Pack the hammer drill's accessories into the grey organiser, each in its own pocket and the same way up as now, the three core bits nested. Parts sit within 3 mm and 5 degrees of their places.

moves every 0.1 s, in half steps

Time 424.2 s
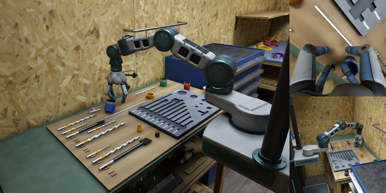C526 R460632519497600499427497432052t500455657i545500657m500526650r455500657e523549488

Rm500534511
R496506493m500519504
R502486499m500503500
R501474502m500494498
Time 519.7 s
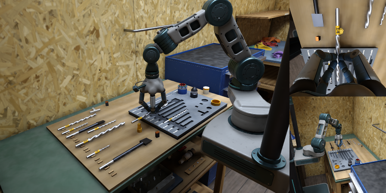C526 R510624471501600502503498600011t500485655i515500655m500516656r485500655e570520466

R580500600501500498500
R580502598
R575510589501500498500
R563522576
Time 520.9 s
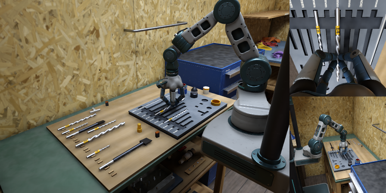C526 R533632499503600503503497600011t500485655i515500655m500516656r485500655e581520475

R500506500
R502514499499502502500
R502518499
R500516500
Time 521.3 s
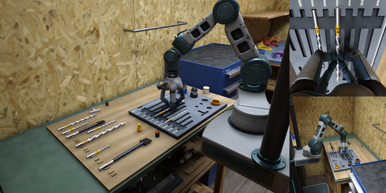C526 R533635499502600503504497600011t500485655i515500655m500516656r485500655e581521476

R498510499
R497502497
R499500498
hold
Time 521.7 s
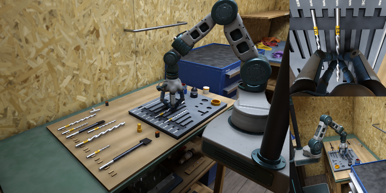C526 R533636499502600502504497600011t500485655i515500655m500516656r485500655e580521476

R500502500
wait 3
Rt500515491i477500485m500476485r523500485
Rt500505496i489500493m500489493r511500493
Rt500494501i504500500m500504500r495500500
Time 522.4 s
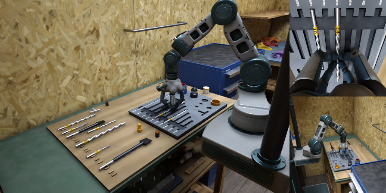C526 R533636499502600502504497600012t500485655i515500655m500516656r485500655e579521476

Rt500489502i510500502m500510502r489500502
Rt500488503i512500503m500511503r488500503
Rt500493502i509500503
Rt500498501i503500501m500503501r497500501
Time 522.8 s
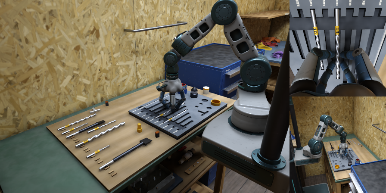C526 R533636499502600502504497600032t500474658i525500657m500525658r475500657e579521476

Rt500501500
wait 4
R498492499
R493478496
R473472485
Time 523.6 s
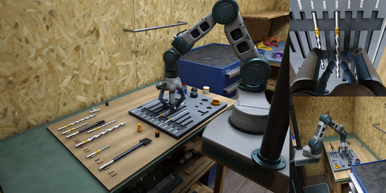C526 R532633498502600503504497600032t500474658i526500658m500526658r474500658e580521476

R445480468
R416490453e451514489
R399498444498500501500e437522489
R393500437e425524486
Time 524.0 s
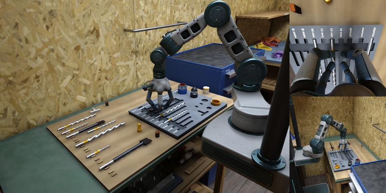C526 R514631488502600502504498600032t500474658i526500658m500526658r474500658e571523474

R388500434e420526481
R386500435499498502500
R386500437
R388500436
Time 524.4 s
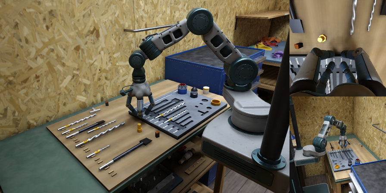C526 R490631474502600501503499600032t500474658i526500658m500526658r474500658e553529469

R388500434
R388500434499498502500
R388500436
R396502440e422544466
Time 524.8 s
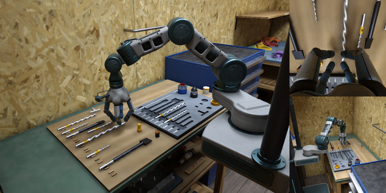C526 R466631461502600500502500600032t500474658i526500658m500526658r474500658e534536463

R407502445e432546467
R428502458e442534471
R448504471e459524479
R468506482
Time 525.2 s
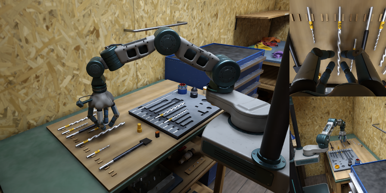C526 R452632452501600500502500600032t500474658i526500658m500526658r474500658e520544457

R486504494499500504500
hold
hold
R502500499500500500500
R502502501
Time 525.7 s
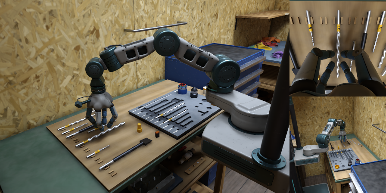C526 R451633452500600500502500600032t500474658i526500658m500526658r474500658e520545457

R504512507
R508524512
R507532510
R504532505500502500500
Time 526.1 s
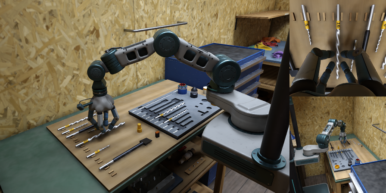C526 R452637454500600500502500600032t500474658i526500658m500526658r474500658e520547457

R501526502
R500520500
R500512500
hold
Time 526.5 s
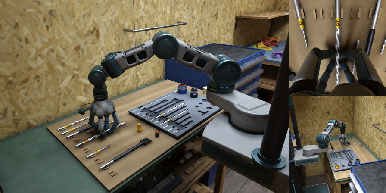C526 R452641454500600500503500600032t500474658i526500658m500526658r474500658e518549457

hold
hold
Rt500505500i495500500m500494500r505500500
hold
Rt500505500i495500500r505500500
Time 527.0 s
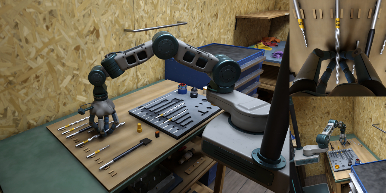C526 R452641454500600500503500600026t500478658i523500658m500523658r478500658e519548457

Rt500501499i499500499m500498499r501500499
Rt500509496i487500494m500486493r513500494
Rt500516491i476500486m500474485r524500486
Rt500522488i468500480m500467479r532500480
Rt500519489i472500482m500470481r528500482
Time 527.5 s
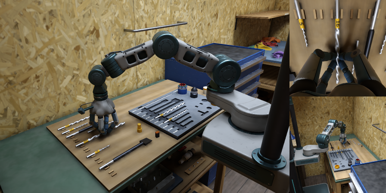C526 R452641454500600500503500600014t500483655i516500655m500516655r483500655e519548457

Rt500515492i477500486m500476485r524500486
Ri476500486m500475485r525500485
Rt500516491i475500485m500474484r526500484
hold
R500496500
R502482499
R510462507
R526446518
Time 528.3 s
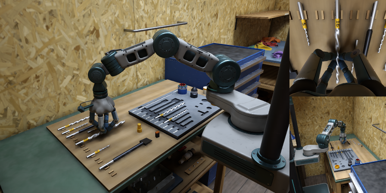C526 R453637454500600500503500600014t500483655i516500655m500516655r484500655e520546458

R550446536
R575458551
R593474563501500498500
R601488569e583464537
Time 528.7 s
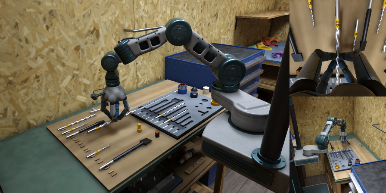C526 R467629464500600501503499600014t500483655i516500655m500516655r484500655e534536464

R603496569e585470536
R605498570501500498500
R603496570
R603498569
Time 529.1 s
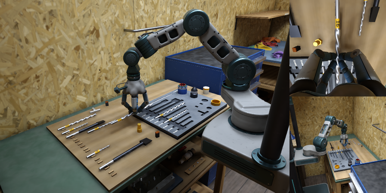C526 R489629479501600502503498600014t500483655i516500655m500516655r484500655e552529470

R603498570501500498500
R603498570
R601498569501500496500
R601498569
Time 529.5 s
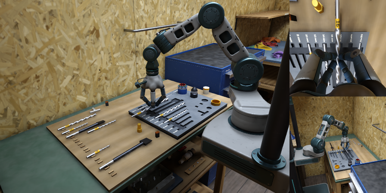C526 R511628494502600502503498600014t500483655i516500655m500516655r484500655e567524475

R595500564e565490517
R584502555e558494513
R563508540e540496509
R539518526501500498500e517502508
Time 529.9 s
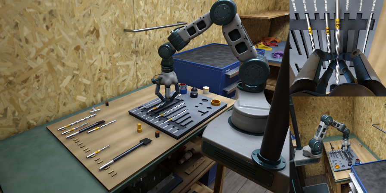C526 R529629505502600502503498600014t500483655i516500655m500516655r484500655e579522478

R519518515
R508510506
hold
hold
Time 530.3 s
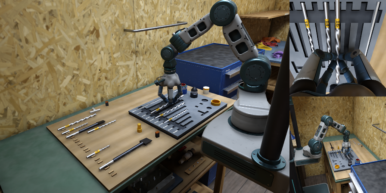C526 R531632507503600503503497600014t500483655i516500655m500516655r484500655e580523479

hold
R499504498501502502500
R499512498499502502500
R502516499
R500516500
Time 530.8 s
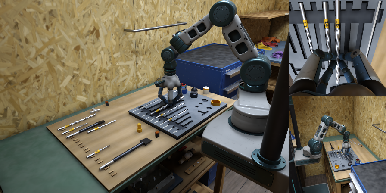C526 R531634507502600502504498600014t500483655i516500655m500516655r484500655e579523480

hold
R497502497i475499484r526499483
Ri475499484r526499483
R499502498i475499484r526499483
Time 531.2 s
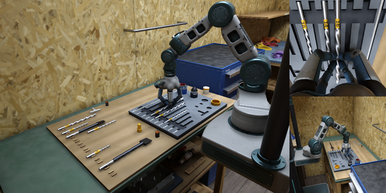C526 R531636507502600502504498600014t500483655i516500655m500516655r484500655e578524480

Ri475499484r526499483
Ri475499484r526499483
Ri475499484r526499483
Ri475499484r526499483
Ri475498484r526499483
R500500500t500508496i487499493m500486493r514499493
Rt500499500i499500500m500499500r500500501
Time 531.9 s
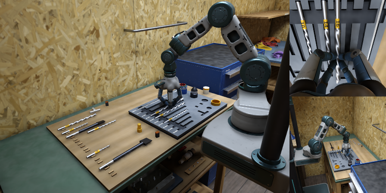C526 R531636507502600502504498600015t500483655i516500655m500517656r483500655e578524480

Rt500498500i502500500m500502500r498500500
Rt500497500i503500500m500503500r497500500
Rt500497501i505500501m500505501r496500500
Rt500496501i505500501m500505501r495500501
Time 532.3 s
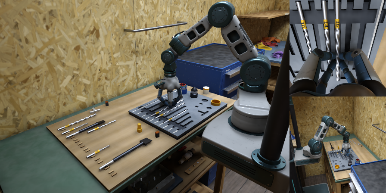C526 R531636507502600502504498600021t500480655i519500655m500520656r480500656e578524480

Rt500496502i505500502m500505502r495500502
Rm500504501
Rt500498501
Ri502500501
R500490500t500499500r499500500
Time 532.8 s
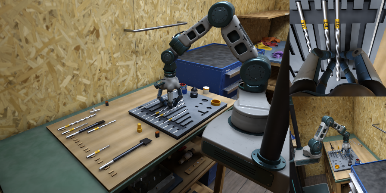C526 R531636507502600502504498600029t500476657i524500657m500524657r476500657e578524480

R499476498
R491464484
R479458462
R465464435498500501500
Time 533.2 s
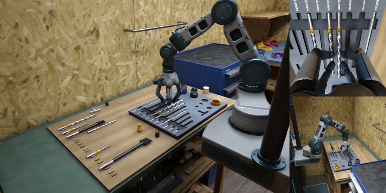C526 R528628501502600502504498600029t500476657i524500657m500524657r476500657e580521477

R452478412
R444490399
R443498394
R442500392
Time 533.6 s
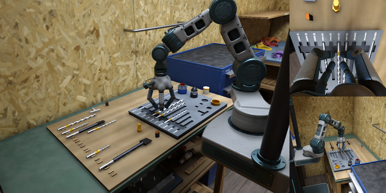C526 R516627480502600502504498600029t500476657i524500657m500524657r476500657e574520470

R442500392499500502500e463508465
R442500392e460512463
R444500391e456512463
R440500392498498501500
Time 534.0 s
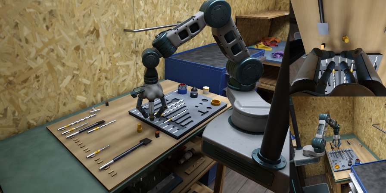C526 R505626460501600501504498600029t500476657i524500658m500524657r476500657e565522463

R440500392
R443500394
R445500395499500502500
R447506403
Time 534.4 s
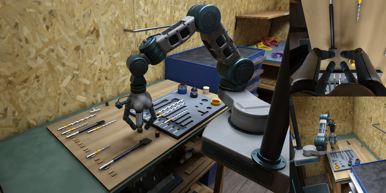C526 R492627435501600501504499600029t500476657i524500658m500524657r476500657e553525454

R456514417
R466522439
R479528464
R491526484e491522490
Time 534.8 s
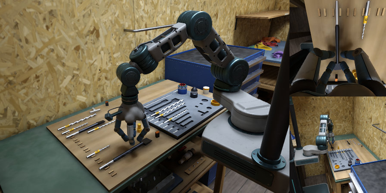C526 R485632423501600501503499600029t500476657i524500658m500524657r476500657e543530446

Re497512497
hold
hold
hold
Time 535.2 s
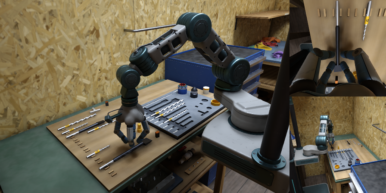C526 R485633423500600501503499600029t500476657i524500658m500524657r476500657e543531446

R502514501
R502528501
R502534499
R500530500
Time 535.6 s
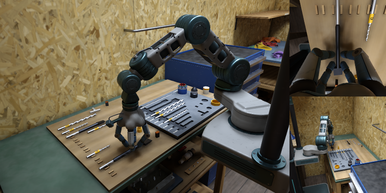C526 R486638423500600501503499600029t500476657i524500658m500524657r476500657e542533446

R500524500
R501520502
hold
R500502500
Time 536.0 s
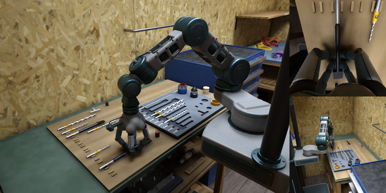C526 R486641423500600501503499600029t500476657i524500658m500524657r476500657e540535445

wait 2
Rt500504500i495500500m500496500r505500500
hold
Rt500504500i495500500m500496500
Rt500504500i495500500m500496500r505500500
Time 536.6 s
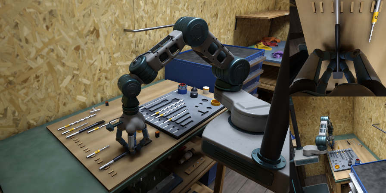C526 R486641423500600500503499600023t500479657i521500658m500521657r480500658e540535445

Rt500502500i499500500m500498500r501500500
Rt500507497i488500494m500489495r512500495
Rt500514492i476500486m500477487r523500487
Rt500520488i468500479m500469480r531500480
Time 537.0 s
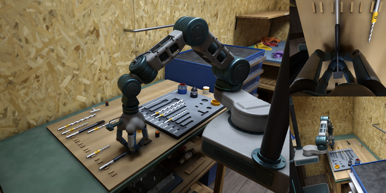C526 R485641423500600500503500600012t500485655i515500655m500515655r485500656e540535445

Rt500515491i475500484m500477485r526500483
Ri475500484m500476485
Rt500515491i474500483m500475484r526500483
Ri474500482m500475483r526500482
R500496500
R500482500
R504458505
